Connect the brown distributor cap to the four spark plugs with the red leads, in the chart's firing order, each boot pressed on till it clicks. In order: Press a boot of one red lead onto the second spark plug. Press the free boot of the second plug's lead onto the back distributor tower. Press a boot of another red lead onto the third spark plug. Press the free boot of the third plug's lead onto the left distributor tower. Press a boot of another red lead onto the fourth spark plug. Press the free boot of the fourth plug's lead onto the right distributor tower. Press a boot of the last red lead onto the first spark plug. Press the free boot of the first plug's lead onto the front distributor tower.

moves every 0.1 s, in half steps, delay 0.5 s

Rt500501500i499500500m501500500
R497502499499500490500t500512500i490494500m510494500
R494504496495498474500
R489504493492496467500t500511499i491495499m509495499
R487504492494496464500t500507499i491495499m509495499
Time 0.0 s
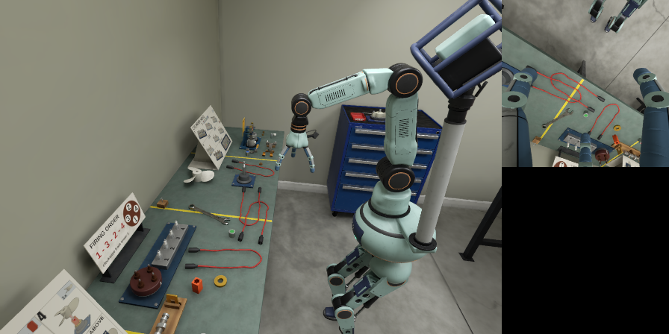C530 R548642502500600500491500400142t500418647i571541647m429541647e631553492

R488506490496494465500t500506500i490495500m510495500
R486506484497490467500t500505500i490494500m510494500
R482510473502482476500t500506500i489494500m511494500
R475518460509472490500t500507500i490494500m510494500
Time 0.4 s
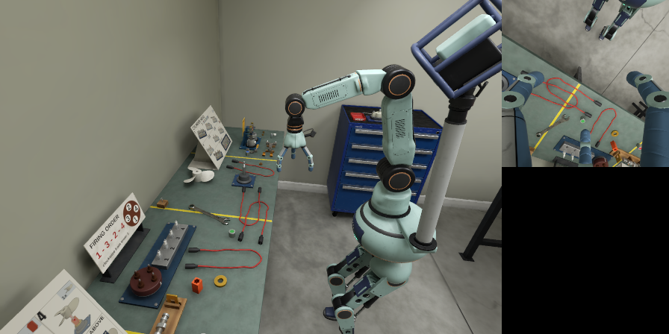C530 R548643502513599497492499400126t500429647i561535647m439535647e625554493

R474520456512468504500t500508500i490494500m510494500
R476522456512468510500t500508500i490494500m510494500
R478522461514470514500t500508500i490494500m510494500
R479522465513472519500t500509500i490494500m510494500
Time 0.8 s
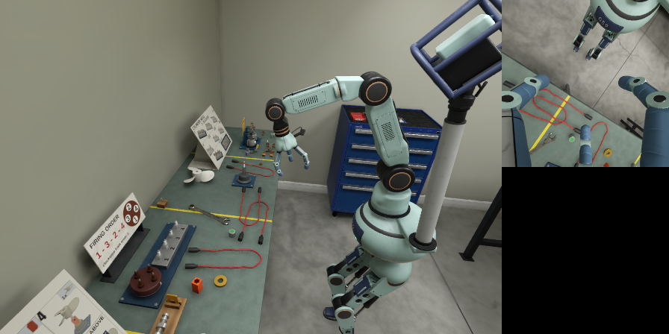C530 R545644499537593497498497400104t500436647i551530647m449530647e608561494

R481522464512472521500t500509500i490494500m510494500
R481522464512472521500t500512500i490494500m510494500
R481524464512472521500t500512500i491495500m509495500
R482524466512472521500t500512500i496497500m505497500
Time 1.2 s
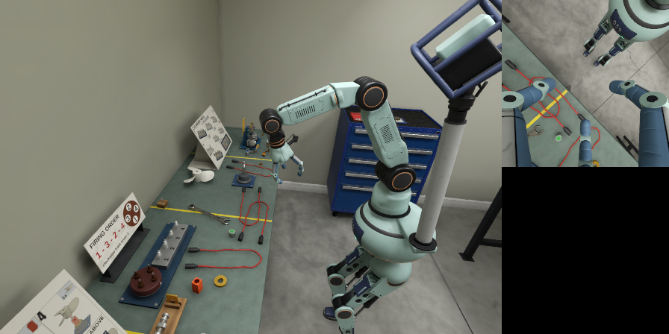C530 R540648490534593514521507403080t500446646i539523647m461523647e602564489

R483526466510472522500t500512500i497498500m503498500
R483526466510472522500t500503500i495497499m505497499
R484528467510472522500t500510496i483491493m516491493
R486530467510472522500t500504499i495497498m505497498
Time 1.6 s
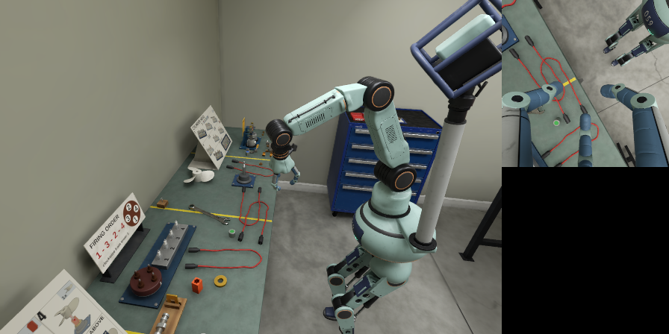C530 R534654482512595530541523412051t500460647i526515647m474515647e605562483

R486530467510470522500t500513496i488493494m512493494
R487532469507470521500t500500502i509505504m491505504
R487534469507470521500
R487536469507470519500
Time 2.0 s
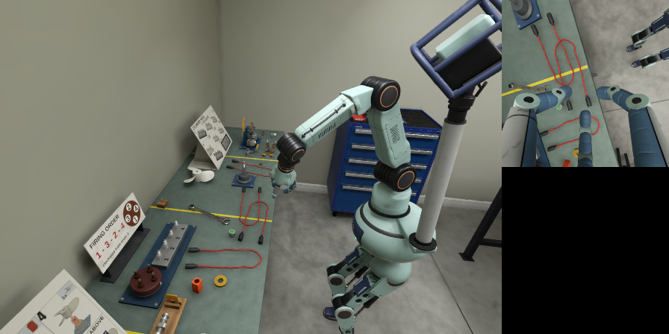C530 R530659475492592537553535423038t500469647i522513646m478513646e607561481

R487536469507470519500
R485538471507468519500
R482538474506468517500
R479538476506468517500
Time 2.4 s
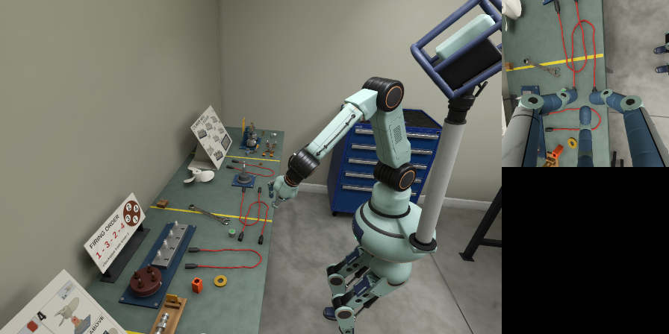C530 R527666468469587539562549439023t500477645i516509644m484509644e609561477

R475536477506468517500
R474534475505466515500
R476532475505466515500
R478532474503466514500
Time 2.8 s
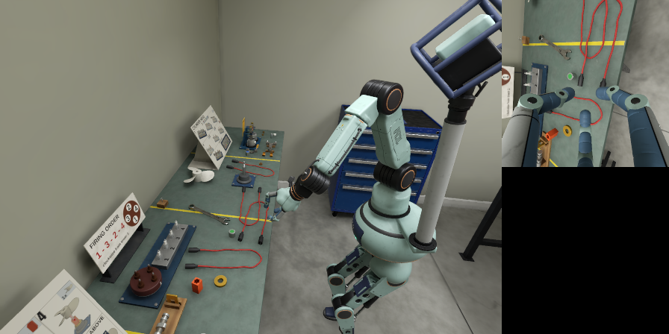C530 R523674461449579534566561457036t500474646i523513647m477513647e607563474

R478530474502466512500
R480530473502466512500
R486524479501474510500
hold
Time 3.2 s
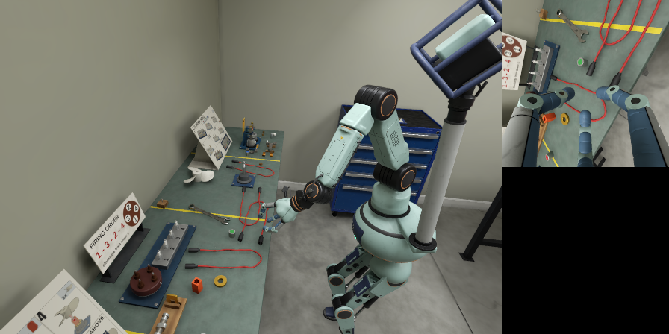C530 R517682456433571523567571477036t500474646i523513647m477513647e602566471

hold
R500498500
hold
B503502500
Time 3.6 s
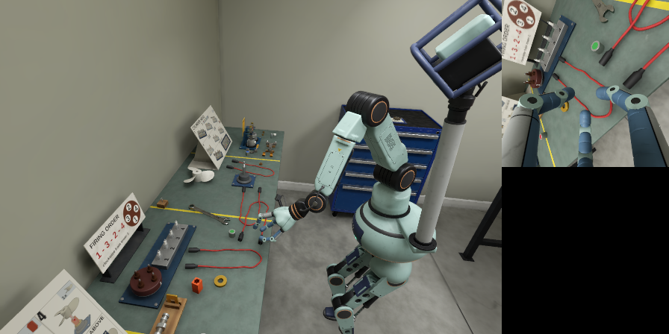C530 R513689450424564507564577494036t500474646i523513647m477513647e596571469

B512507500
B525514500
B537520500
B545525500
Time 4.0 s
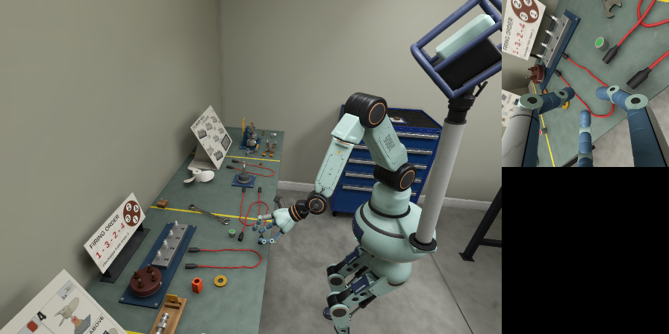C530 R512689449423563504563577496036t500474646i523513647m477513647e594572468

B550529501
B551530501
B550529500
B548527500
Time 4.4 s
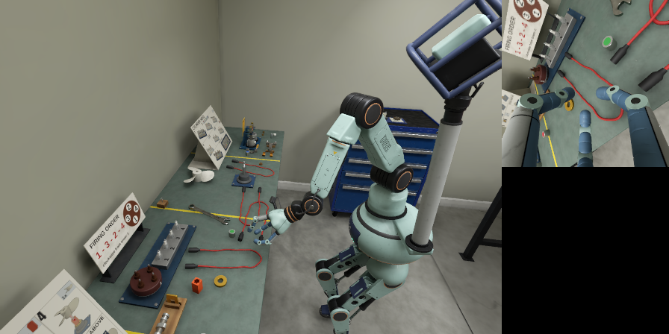C530 R502689445422563504563578496036t500474646i523513647m477513647e584572464

B541523500
B530517500
B519511500
B508504500
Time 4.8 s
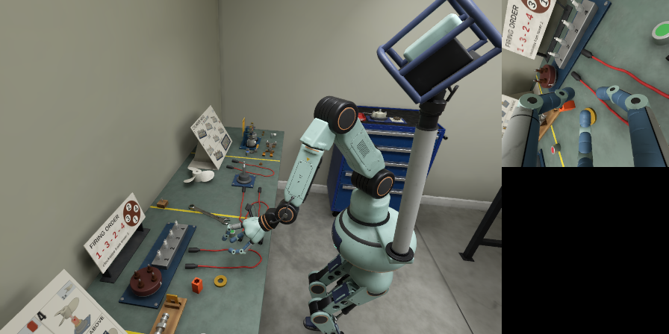C530 R482689435423563504563578496036t500474646i523513647m477513647e567572456

hold
hold
hold
hold
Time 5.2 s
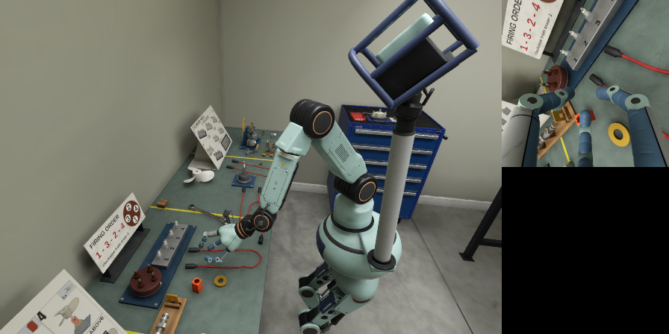C530 R464690427423563504563577496036t500474646i523513647m477513647e547572447

hold
hold
hold
R489516506500496500500
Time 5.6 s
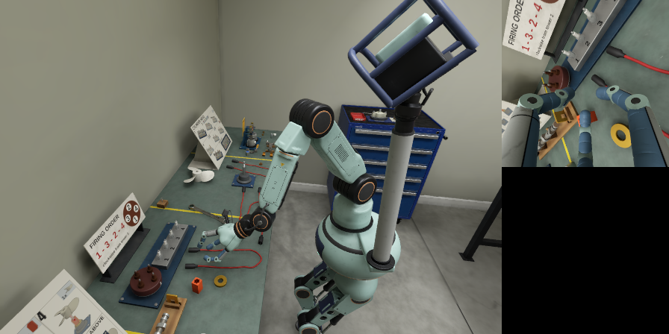C530 R464689427423563504563578496036t500474646i523513647m477513647e545572447

R476532511500492500500
R470548511500492500500
R471556508500492500500
R477552506500492500500
R485540505500494500500
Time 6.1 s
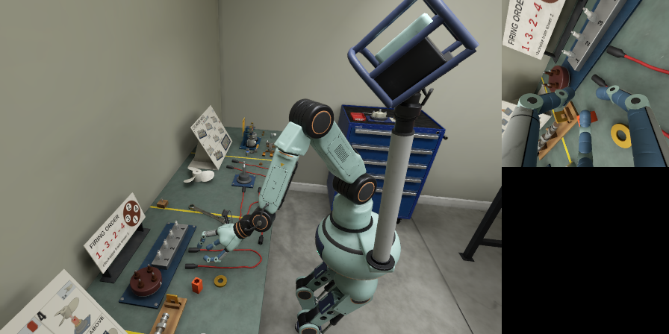C530 R463689427422563504563578496036t500474646i523513647m477513647e544573447

R492522503
hold
R502502499
hold
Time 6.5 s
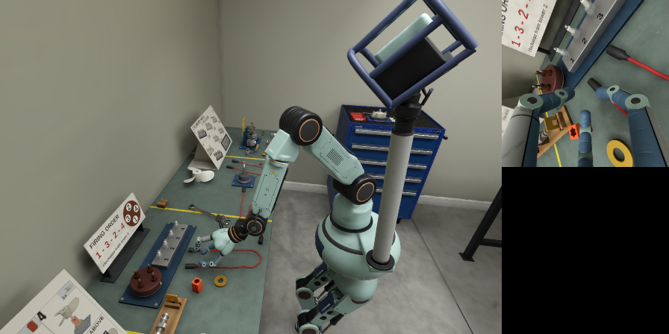C530 R457699429423563500563577500036t500474646i523513647m477513647e537579447

hold
hold
R477510502501500502500
R458524502499500504500
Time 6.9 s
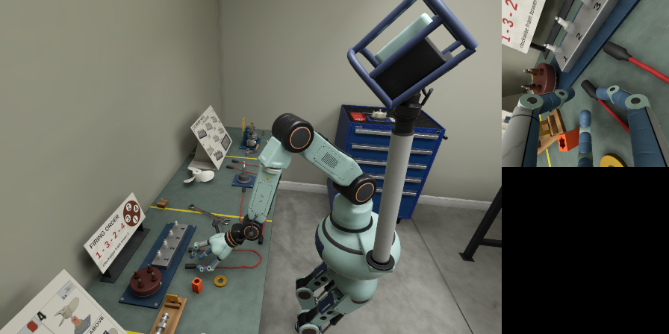C530 R455704429423563498563577501036t500474646i523513647m477513647e533584447

R464534500499500504500
R483534500
R496520499
Ri500501500m500501500
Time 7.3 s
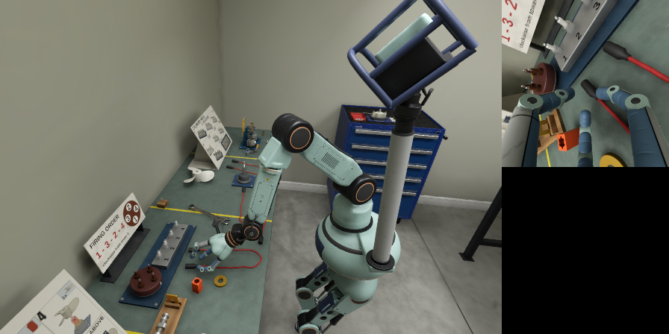C530 R455705429422563498563578502036t500474646i523513647m477513647e533584446

hold
Ri500504500m500504500
R500504500t500505500i495500500m506500500
R500510500t500512500i490497500m511497500
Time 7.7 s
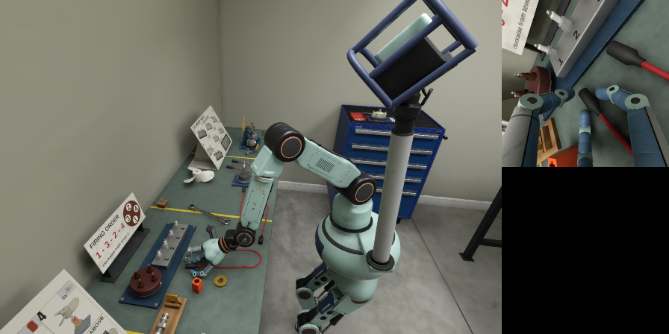C530 R449711429421561498561579502035t500474646i523511646m477511646e527591446

R500514500i490497501
R500512500t500501499i498502500m502502500
R500510500t500503498i494500498m506500498
Rt500508495i488498494m512497494
R500510500t500512495i484496493m515495493
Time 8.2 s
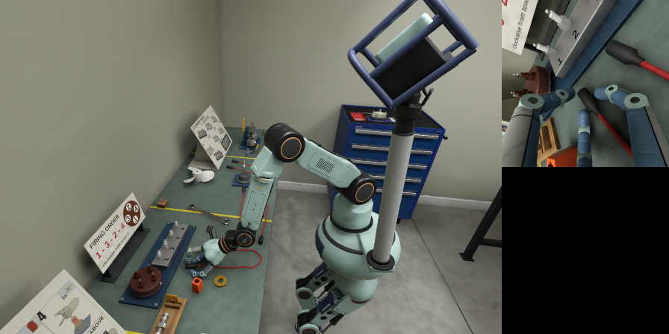C530 R449711429421561498561579502031t500476646i521510646m479510646e526592446

Rm515496493
hold
hold
R503488501t500513494i482495490m518495490
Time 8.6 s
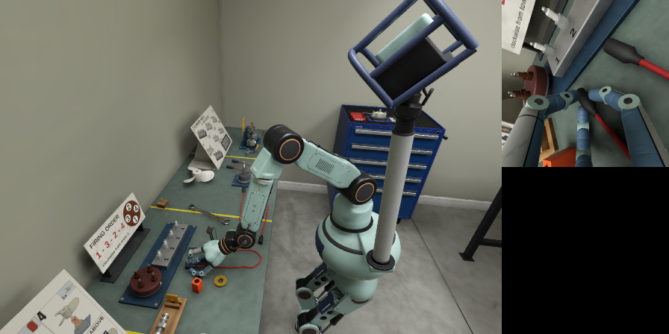C530 R449713429421561498561579501017t500483646i516504645m484504645e526593445

R505466502i481495490m519494490
R508450504499510492500i480493489m520493489
R510448505497524484500t500509495m520492488
R512450504496528482500i480493488
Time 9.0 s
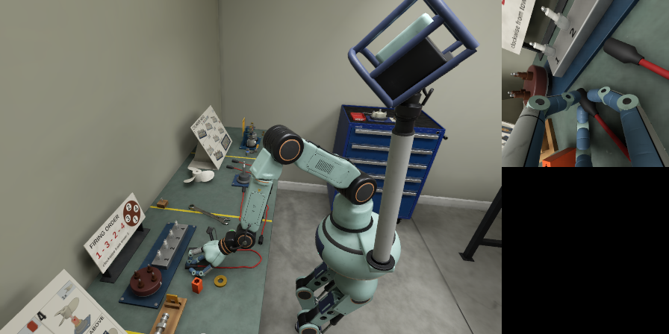C530 R449713429421561498561579501015t500484645i515503645m485504645e526593445

R514456504494526483500
R516460503492524484500
R517462507490524484500
R517462507490522484500m521492488
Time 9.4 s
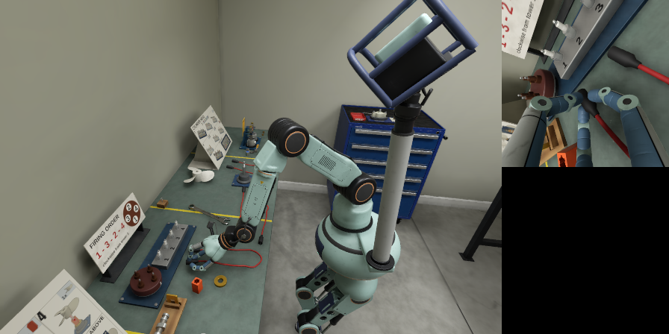C530 R450705430423564502564577498012t500488644i515504645m486505645e530587446

R517464507491522486500
R518464508491524486500t500508496i479494488
R520464510491526486500
R522464509490526484500
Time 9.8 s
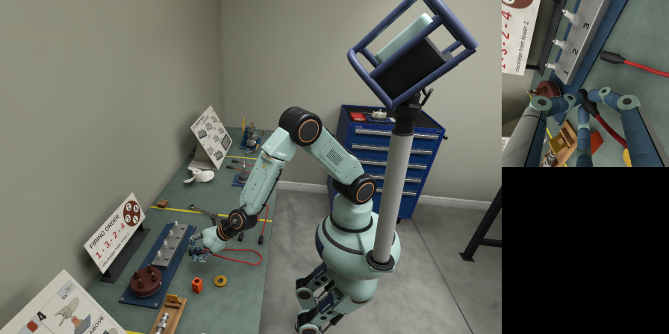C530 R453696431433574512571568480012t500488644i515504645m486505645e538578447

R525462510490526483500
R526460512488528479500
R527460511487530477500m521493487
R527460511489528476500
